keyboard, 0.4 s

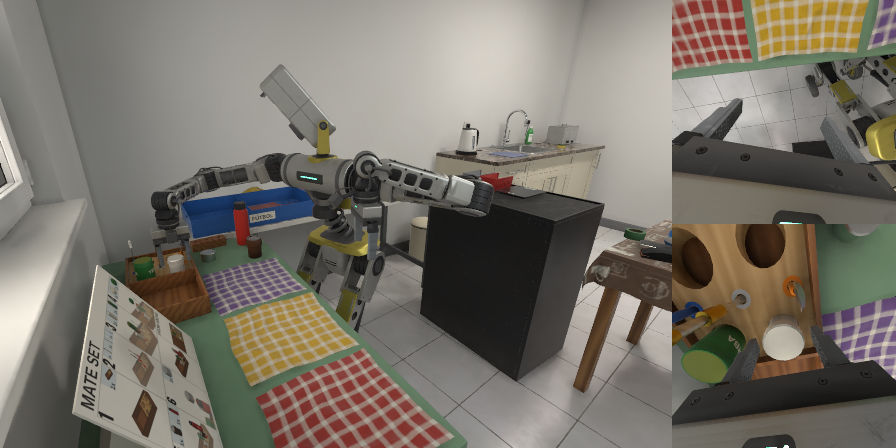R -556 505 1012, 0 100 0, 85 0 52, 72. L 72 350 775, 0 100 -1, -21 1 98, 110. Base. Camera 592, 0 35 94, 100 1 0

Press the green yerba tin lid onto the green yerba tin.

R> r9
